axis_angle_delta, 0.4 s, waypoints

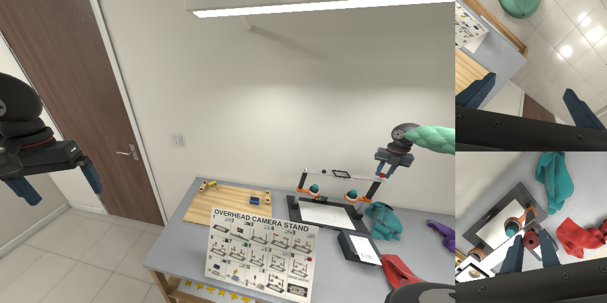R 479 -905 341, -2 -2 -100, -82 -57 2, 25. L 499 252 538, 0 0 -100, 0 100 0, 110. Base. Camera 145 -31 798, 83 -25 -50, -29 -96 0

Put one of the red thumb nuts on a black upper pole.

right position: 0.0 0.1 -0.6; rotation: 0.62 -0.65 0.44 0.2; gripper: 0.0
left position: 0.0 0.0 0.0; rotation: -1.00 -0.07 0.01 0.1
